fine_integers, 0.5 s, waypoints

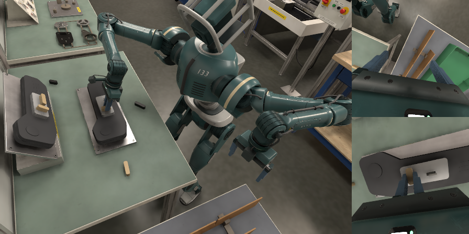R 430 -192 93, 29 -7 -95, -23 -97 0, 15. L 238 415 221, 0 0 -100, 0 100 0, 110. Base. Camera 738 535 881, -49 -47 -73, -76 63 11
42966,-19156,9323,30522,-3548,4665,1482,23796,41475,22140,0,31415,2,11000,0,0,0

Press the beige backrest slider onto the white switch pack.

43051,-19109,9728,30525,-3562,4669,2781,23806,41496,22197,-1,31414,5,11000,-54,-22,-1
